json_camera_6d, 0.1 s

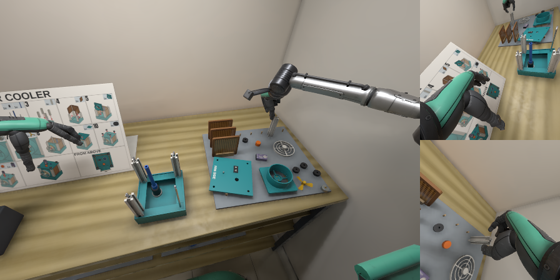R 244 -110 682, 30 67 67, -10 -68 73, 22, tips 15 21 125, 15 72 125, 6 44 74, -10 40 66, -21 39 59. L -429 37 461, 13 78 62, -59 56 -58, 96, tips 15 12 123, 21 -106 124, 4 -106 125, -13 -107 122, -28 -104 102. Base. Head -14 41. Camera 548, 1 -71 -70
{"right": {"position": [0.244, -0.110, 0.682], "rotation": [-0.947, 0.290, 0.139, -0.102, -0.681, 0.726], "gripper": 0.022, "thumb": [0.015, 0.021, 0.125], "index": [0.015, 0.072, 0.125], "middle": [0.006, 0.044, 0.074], "ring": [-0.010, 0.040, 0.066], "little": [-0.021, 0.039, 0.059]}, "left": {"position": [-0.429, 0.037, 0.461], "rotation": [0.795, 0.295, -0.530, -0.593, 0.559, -0.580], "gripper": 0.096, "thumb": [0.015, 0.012, 0.123], "index": [0.021, -0.106, 0.124], "middle": [0.004, -0.106, 0.125], "ring": [-0.013, -0.107, 0.122], "little": [-0.028, -0.104, 0.102]}, "base": [0.000, 0.000, 0.000], "head": [-0.236, 0.719]}

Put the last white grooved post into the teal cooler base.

{"right": {"position": [0.278, -0.113, 0.703], "rotation": [-0.947, 0.227, 0.228, 0.003, -0.701, 0.713], "gripper": 0.022, "thumb": [0.015, 0.021, 0.125], "index": [0.015, 0.073, 0.125], "middle": [0.006, 0.044, 0.074], "ring": [-0.010, 0.040, 0.065], "little": [-0.021, 0.039, 0.059]}, "left": {"position": [-0.430, 0.037, 0.461], "rotation": [0.795, 0.295, -0.530, -0.593, 0.559, -0.579], "gripper": 0.096, "thumb": [0.015, 0.012, 0.123], "index": [0.021, -0.106, 0.124], "middle": [0.004, -0.106, 0.125], "ring": [-0.013, -0.107, 0.122], "little": [-0.028, -0.104, 0.102]}, "base": [0.000, 0.000, 0.000], "head": [-0.235, 0.719]}
